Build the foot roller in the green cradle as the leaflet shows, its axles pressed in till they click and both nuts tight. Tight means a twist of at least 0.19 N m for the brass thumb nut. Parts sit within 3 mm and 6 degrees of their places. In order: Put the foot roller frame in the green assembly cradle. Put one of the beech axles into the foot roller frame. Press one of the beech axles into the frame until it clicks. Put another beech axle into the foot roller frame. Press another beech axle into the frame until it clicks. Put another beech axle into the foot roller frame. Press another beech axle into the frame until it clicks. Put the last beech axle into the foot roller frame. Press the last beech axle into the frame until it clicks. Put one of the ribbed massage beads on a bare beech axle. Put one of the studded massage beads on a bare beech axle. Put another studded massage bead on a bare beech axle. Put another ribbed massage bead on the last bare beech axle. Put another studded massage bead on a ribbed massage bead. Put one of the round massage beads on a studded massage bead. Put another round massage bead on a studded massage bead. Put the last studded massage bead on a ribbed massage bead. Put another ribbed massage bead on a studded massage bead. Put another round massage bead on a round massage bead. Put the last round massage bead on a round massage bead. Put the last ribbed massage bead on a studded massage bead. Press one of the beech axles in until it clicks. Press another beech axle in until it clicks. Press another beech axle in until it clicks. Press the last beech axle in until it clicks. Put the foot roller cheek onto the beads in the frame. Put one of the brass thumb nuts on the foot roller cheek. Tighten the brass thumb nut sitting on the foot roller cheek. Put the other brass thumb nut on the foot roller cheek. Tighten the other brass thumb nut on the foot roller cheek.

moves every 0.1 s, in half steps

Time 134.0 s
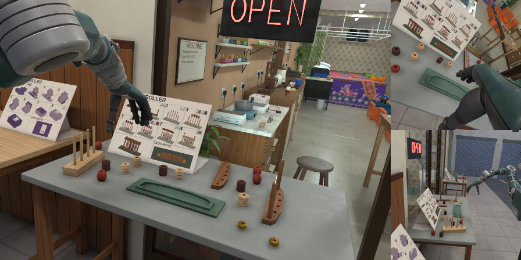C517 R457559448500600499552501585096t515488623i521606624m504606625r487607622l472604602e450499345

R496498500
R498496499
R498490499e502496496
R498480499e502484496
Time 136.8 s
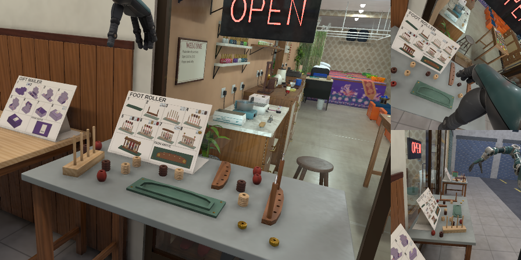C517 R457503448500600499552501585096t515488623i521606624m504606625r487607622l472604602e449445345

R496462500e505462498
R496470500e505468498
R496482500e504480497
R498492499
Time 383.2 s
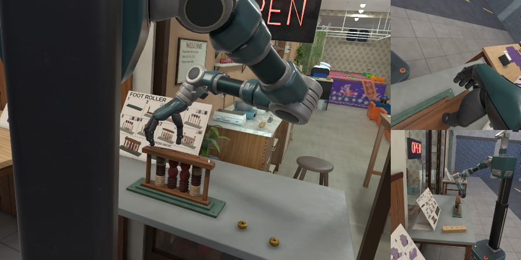C517 R482575466503600501403503476067t515506625i521588626m504588625r488588622l472590609e559525416

B509531480
B505520487
B502509494
hold
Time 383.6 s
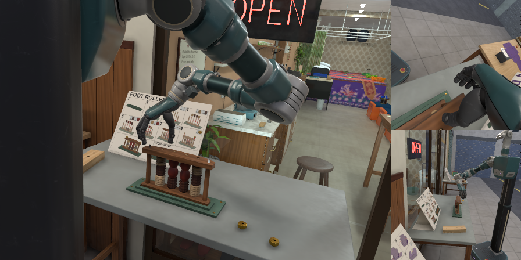C517 R477575468503600501402504480067t515506625i521588626m504588625r488588622l472590609e552525413

hold
hold
hold
hold
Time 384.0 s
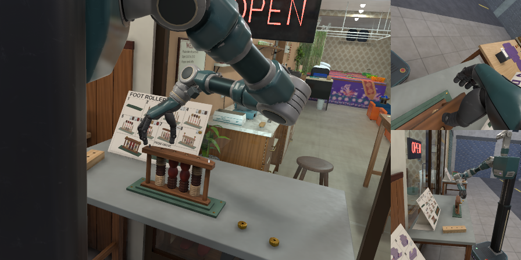C517 R478575467503600501402503480067t515506625i521588626m504588625r488588622l472590609e552525414

hold
hold
hold
Ri500501500
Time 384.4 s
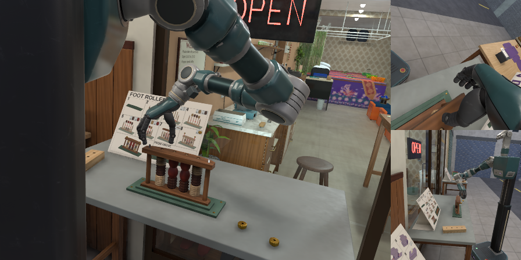C517 R477575467503600501402503480067t515506625i521588626m504588625r488588622l472590609e552525414

Rt500496500i500505500m500503500r500495499l500499500
Rt500490500i501511500m501508500r500473491l502484502
Rt500485499i502514499m502514500r501455468l506458490
Rt500486499i502513499m502515500r502460452l506453466
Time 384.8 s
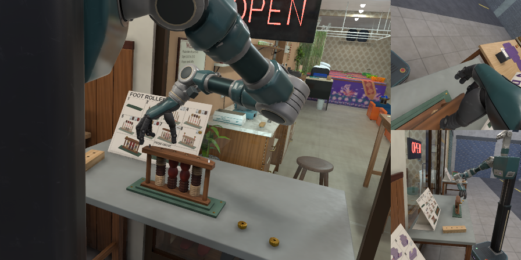C517 R477575467503600501402503480091t515494624i523600625m505598626r489550601l477557609e552525414

Rr502479459l504468451
Rl500492464
Rm500502500l500501484
Rr500500498l500502494
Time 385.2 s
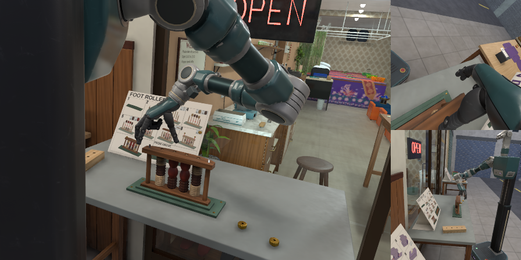C517 R477575467503600501402503480096t515488623i523606624m506606626r490539570l479538563e552525414

Rr500500498
Rt501499500r500500498l500501497
Rt501500500r500500498
hold
Rr500501499
R502502492500506500500t499508502i500492502m500496500r500501499
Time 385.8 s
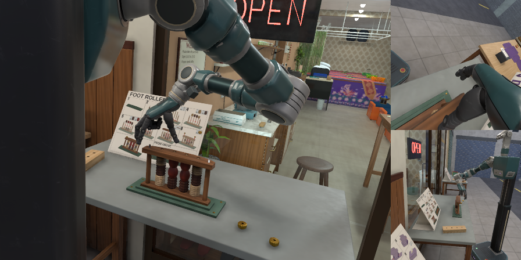C517 R477575467503600501402503480096t516488623i523606624m506606626r490539567l479539560e552525414

R515508474500518500500t499513502i500486502m500490500
R530518450500536500500t500514501i500485501m500489500
R550532424500556500500i500490499m500489499
R562544408500570500500i500491499m500488500
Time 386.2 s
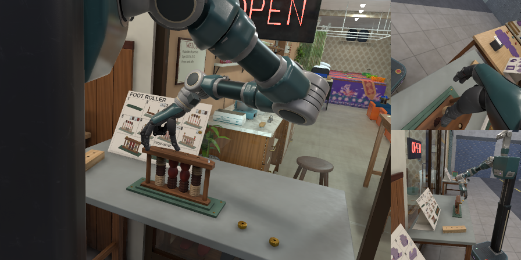C517 R483579459503600499400503504075t515502626i523589626m506595625r490540566l479539560e561521401

R570548405503576499500i501489500m500488500
R567546415502574501500t499501498i501487500m500488500
R562540435502566501500t499507499i500494500m500488500
R557536450499556502500t500512500i500495500m500495500
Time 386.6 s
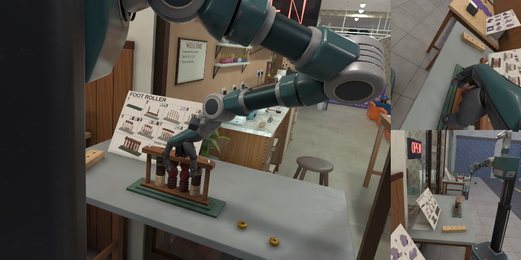C517 R498589441503600499416503554057t515506624i524577625m506580625r490540566l479539560e572502382

R555532460499552502500t500512500m500495500
R558534466500550500500t500502500m500498500
R560534471500550500500t501510499i499493499m500492499r500500498l500500498
R564534477500552500500t500503500i500499500m500499500r500500499l501500500e501486474
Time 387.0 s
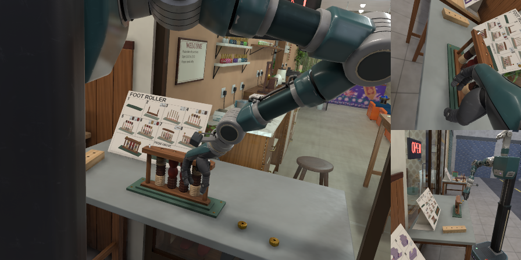C517 R509595435502600498437503578045t515515624i524574625m506575625r490540566l479539560e574494376

R580540485500560500500t500508499i500497499m500497499l501500500e500494467
R601546493500570500500t499500500i500503500m500502500r500500501l500500501e494514444
R614550497500576500500e486534427
R614548499500576500500t500498501e478548425
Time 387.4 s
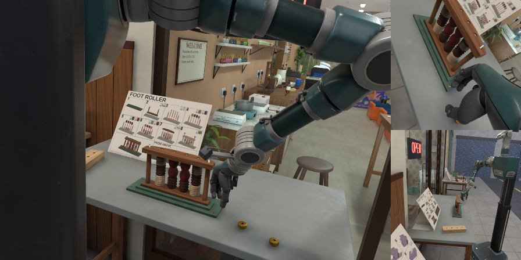C517 R528603432500600497477503597036t515521624i524572625m506573625r490540566l479539559e573496365

R589542500501560498500
R557536501501538498500
R526524501501518498500
R508510502498508499500
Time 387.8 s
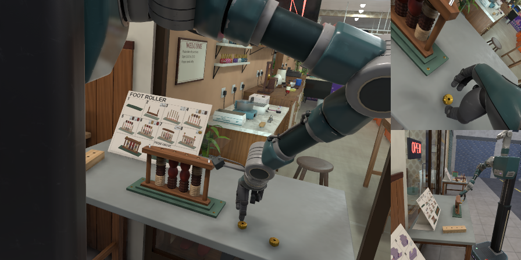C517 R545612432499600498514503599039t515520625i523574625m506574625r490540566l478539560e569505357

hold
hold
hold
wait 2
R496498503
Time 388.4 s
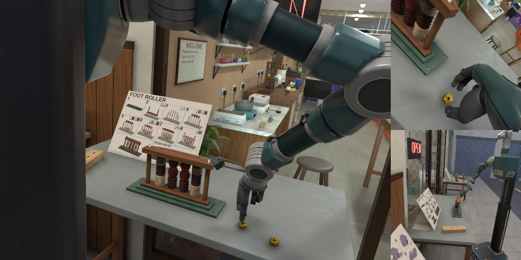C517 R545612432499600497516503599039t515520625i523574625m506574625r490540566l478539560e569505357

hold
hold
hold
R504516500
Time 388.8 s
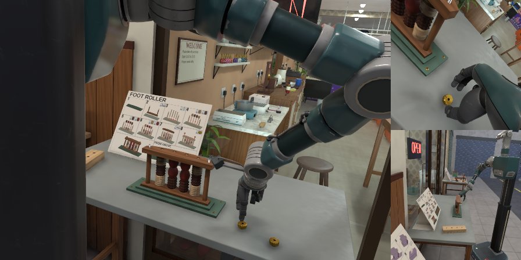C517 R545612432499600497515503599039t515520625i523574625m506574625r490540566l478539560e569505358

R512534499
R510544498
R504540500
R502532501501500498500
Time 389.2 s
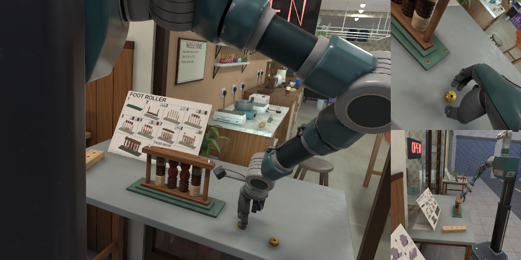C517 R546620432499600496515504599039t515520625i523574625m506574625r490540566l478539560e566511357

R500524500
R498514499
hold
R499504497m500501501
